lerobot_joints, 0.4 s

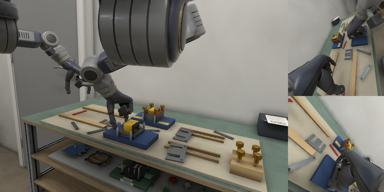R joints -10 97 -116 98 61 -87 110, 401 47 64, 0 -22 -98, 100 0 0, 40, tips 15 9 124, 15 84 125, 6 44 72, -10 41 62, -21 39 57. L joints 83 92 -93 102 114 -56 -39, 435 299 145, 0 0 -100, -64 77 0, 46, tips 15 -5 124, 15 -88 126, 6 -43 75, -10 -40 67, -22 -40 59. Torso joints 561. Base. Camera -157 -336 329, 86 45 -23, 47 -88 4
{"right_j1.pos": -9.7, "right_j2.pos": 96.5, "right_j3.pos": -115.7, "right_j4.pos": 98.1, "right_j5.pos": 61.0, "right_j6.pos": -87.2, "right_j7.pos": 109.8, "right_grip.pos": 41, "right_thumb_x.pos": 15.2, "right_thumb_y.pos": 9.5, "right_thumb_z.pos": 124.2, "right_index_x.pos": 15.2, "right_index_y.pos": 84.4, "right_index_z.pos": 125.1, "right_middle_x.pos": 6.4, "right_middle_y.pos": 43.7, "right_middle_z.pos": 71.8, "right_ring_x.pos": -9.6, "right_ring_y.pos": 40.8, "right_ring_z.pos": 61.8, "right_little_x.pos": -21.4, "right_little_y.pos": 39.2, "right_little_z.pos": 57.1, "left_j1.pos": 83.3, "left_j2.pos": 92.0, "left_j3.pos": -93.3, "left_j4.pos": 102.2, "left_j5.pos": 113.7, "left_j6.pos": -55.8, "left_j7.pos": -39.0, "left_grip.pos": 48, "left_thumb_x.pos": 15.2, "left_thumb_y.pos": -4.7, "left_thumb_z.pos": 124.4, "left_index_x.pos": 15.3, "left_index_y.pos": -88.4, "left_index_z.pos": 125.6, "left_middle_x.pos": 6.3, "left_middle_y.pos": -43.4, "left_middle_z.pos": 74.8, "left_ring_x.pos": -10.1, "left_ring_y.pos": -40.1, "left_ring_z.pos": 66.6, "left_little_x.pos": -21.6, "left_little_y.pos": -39.6, "left_little_z.pos": 59.4, "t1.pos": 561.0, "forward.pos": 0.0, "left.pos": 0.0, "turn_left.pos": 0.0}

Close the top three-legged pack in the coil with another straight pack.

{"right_j1.pos": -1.0, "right_j2.pos": 100.6, "right_j3.pos": -109.5, "right_j4.pos": 106.3, "right_j5.pos": 60.0, "right_j6.pos": -83.4, "right_j7.pos": 112.3, "right_grip.pos": 48, "right_thumb_x.pos": 15.4, "right_thumb_y.pos": 6.0, "right_thumb_z.pos": 124.2, "right_index_x.pos": 15.3, "right_index_y.pos": 87.5, "right_index_z.pos": 125.0, "right_middle_x.pos": 6.4, "right_middle_y.pos": 44.1, "right_middle_z.pos": 73.8, "right_ring_x.pos": -9.6, "right_ring_y.pos": 40.8, "right_ring_z.pos": 65.0, "right_little_x.pos": -21.3, "right_little_y.pos": 38.7, "right_little_z.pos": 59.4, "left_j1.pos": 83.3, "left_j2.pos": 92.0, "left_j3.pos": -93.2, "left_j4.pos": 102.2, "left_j5.pos": 113.7, "left_j6.pos": -55.8, "left_j7.pos": -39.0, "left_grip.pos": 48, "left_thumb_x.pos": 15.4, "left_thumb_y.pos": -4.5, "left_thumb_z.pos": 124.4, "left_index_x.pos": 15.3, "left_index_y.pos": -88.6, "left_index_z.pos": 125.6, "left_middle_x.pos": 6.3, "left_middle_y.pos": -43.4, "left_middle_z.pos": 74.9, "left_ring_x.pos": -10.1, "left_ring_y.pos": -40.1, "left_ring_z.pos": 66.7, "left_little_x.pos": -21.6, "left_little_y.pos": -39.6, "left_little_z.pos": 58.8, "t1.pos": 560.7, "forward.pos": 0.0, "left.pos": 0.2, "turn_left.pos": 0.0}
